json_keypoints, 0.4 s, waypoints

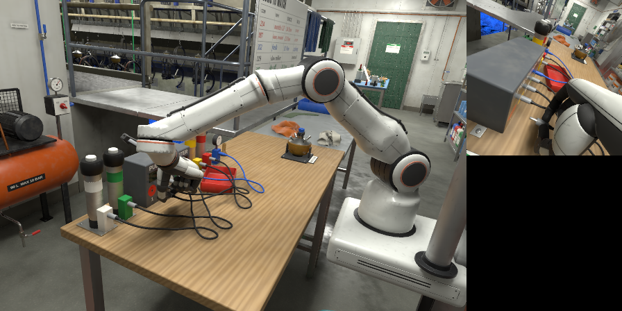R 666 236 53, 21 -5 -98, -7 -100 3, 0, tips 25 53 153, 26 79 156, 9 64 89, -15 61 79, -31 59 72. Base. Camera 132 934 531, 40 -85 -35, -89 -45 8
{"arm": {"points": [640.8, 241.4, 169.7, 667.1, 245.7, 52.3, 665.8, 225.8, 53.0], "thumb": [24.8, 52.6, 153.4], "index": [26.1, 78.8, 155.6], "middle": [9.4, 64.0, 89.0], "ring": [-14.7, 61.1, 78.7], "little": [-31.3, 59.4, 71.7]}, "base": [0.0, 0.0, 0.000]}

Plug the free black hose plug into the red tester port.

{"arm": {"points": [659.3, 240.8, 165.8, 685.5, 246.2, 48.4, 684.2, 226.0, 48.9], "thumb": [28.8, 77.6, 139.4], "index": [31.1, 55.8, 140.6], "middle": [9.4, 64.0, 89.1], "ring": [-15.1, 61.5, 78.4], "little": [-30.5, 59.2, 71.8]}, "base": [0.1, 0.0, 0.000]}
